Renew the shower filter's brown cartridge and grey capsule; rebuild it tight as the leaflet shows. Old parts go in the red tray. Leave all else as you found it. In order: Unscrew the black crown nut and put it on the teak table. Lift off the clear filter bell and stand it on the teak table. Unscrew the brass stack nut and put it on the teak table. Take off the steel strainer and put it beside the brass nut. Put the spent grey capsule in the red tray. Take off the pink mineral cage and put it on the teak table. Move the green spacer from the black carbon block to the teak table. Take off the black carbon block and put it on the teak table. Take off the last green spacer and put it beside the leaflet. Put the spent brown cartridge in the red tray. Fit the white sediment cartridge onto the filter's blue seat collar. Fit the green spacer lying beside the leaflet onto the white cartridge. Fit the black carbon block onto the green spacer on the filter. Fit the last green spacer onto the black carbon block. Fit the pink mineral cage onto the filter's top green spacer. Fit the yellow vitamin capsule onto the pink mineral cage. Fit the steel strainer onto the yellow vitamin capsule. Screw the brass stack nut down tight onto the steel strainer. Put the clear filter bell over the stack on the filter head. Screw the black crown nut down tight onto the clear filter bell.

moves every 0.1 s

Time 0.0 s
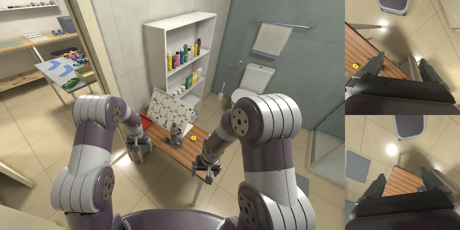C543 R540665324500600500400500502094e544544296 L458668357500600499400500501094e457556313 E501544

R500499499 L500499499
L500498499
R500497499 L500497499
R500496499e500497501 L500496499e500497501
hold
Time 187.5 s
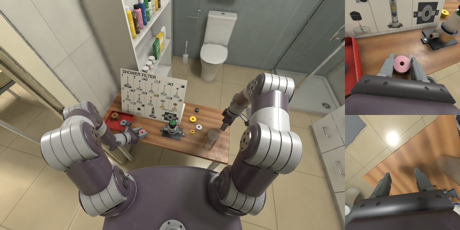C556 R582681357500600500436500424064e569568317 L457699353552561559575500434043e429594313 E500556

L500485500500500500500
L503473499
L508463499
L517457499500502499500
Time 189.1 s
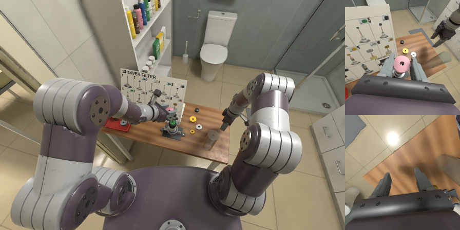C556 R582681357500600500436500424064e568568318 L502642356557562554569500427043e460547288 E500556

L513507500
L503510499
L500507499
L499504499
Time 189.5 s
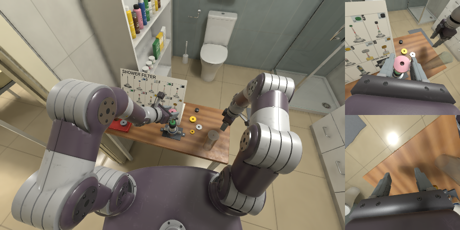C556 R582681357500600500435500424064e569568318 L504646356557562554569500427043e462550290 E500556

hold
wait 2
L500500499
L501502500
L501504501e502503507
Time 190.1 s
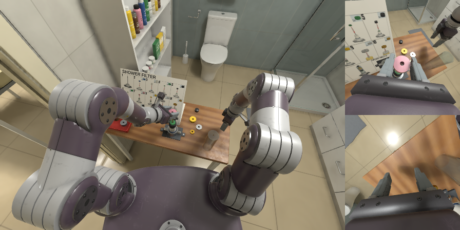C556 R582681357500600500436500424064e568568318 L504647356557562554569500427043e462550291 E500556

Re500500500 L500505500e502501510
L499504499
L499504499
L500504499
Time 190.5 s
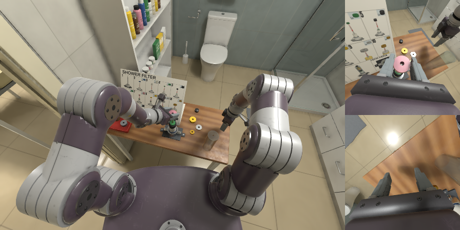C556 R582682357500600500436500424064e568569318 L504650356557562554569500427043e463552294 E500556

L500504498
L499504499
L499504499
L499504499
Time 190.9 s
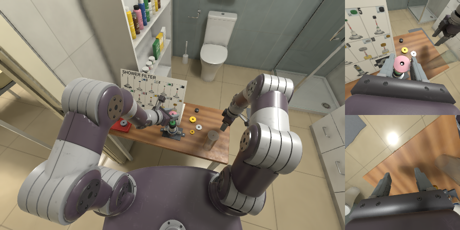C556 R582682357500600500436500424064e568569318 L504652356557562554569500427043e463553295 E500556

L500504499
L499504499
L499504499
L499504499
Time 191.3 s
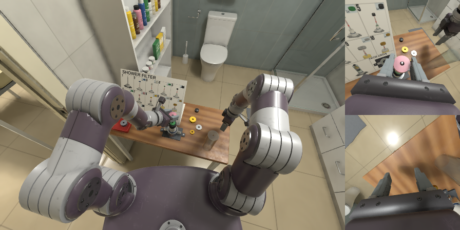C556 R582682357500600500436500424064e568569318 L504654356557562554569500427043e464555296 E500556

L500504499
L500504499
L499505499
L499505499
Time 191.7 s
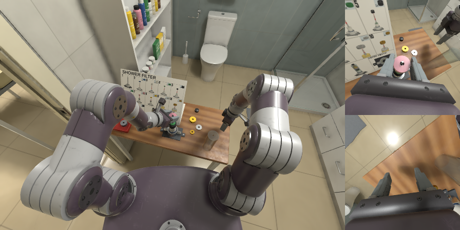C556 R582682357500600500436500424064e568569318 L504656356557562554569500427043e464557298 E500556

L499504499
L499502499
hold
hold
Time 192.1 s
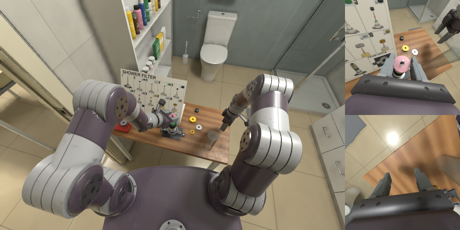C556 R582682357500600500436500424064e568569318 L504658356557562554569500427043e464558299 E500556

L500505499
L500511499
L499517499
L499520499
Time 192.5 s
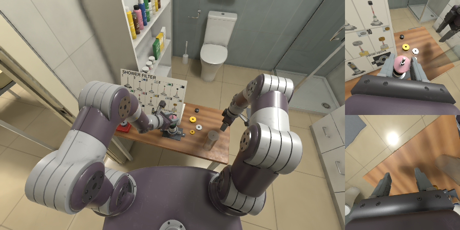C556 R582682357500600500436500424064e568569318 L504662356557562554569500427043e465561301 E500556

L499517499
L500511499
hold
L499500499
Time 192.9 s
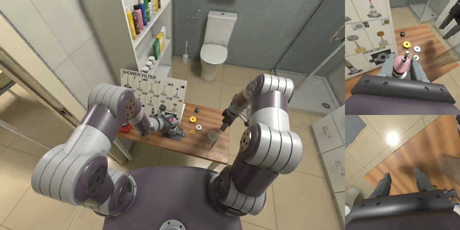C556 R582682357500600500436500424064e568569317 L504668356557562554569500427043e466566304 E500556

hold
hold
R494499502500499500500 L500500499500501500515
R488499505500497500500 L499499498
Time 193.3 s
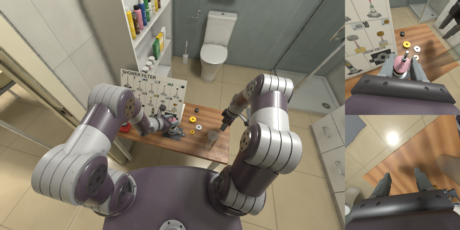C556 R581682357500600500436500423064e568569318 L504668356558562554568500427051e466566305 E500556

R478499510500494500500 L496495496
R469499514500491500500 L492489492
R461498518501489500500 L485480484
R457498521501488500500 L482474476500501500500
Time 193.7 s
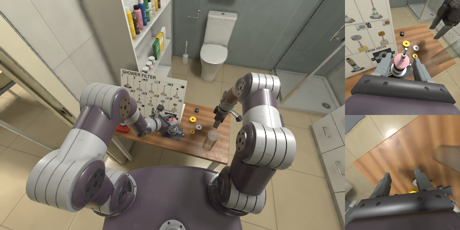C556 R568682363500600500446500416064e561570321 L501663352558562554568500427058e463561300 E500556

R455499521500487500500 L495480469500507500500
R455499522500487500500 L511491466500513500500
R455501523501487501500 L525502465500517500500
R457503522501487501500 L533509464500519500520
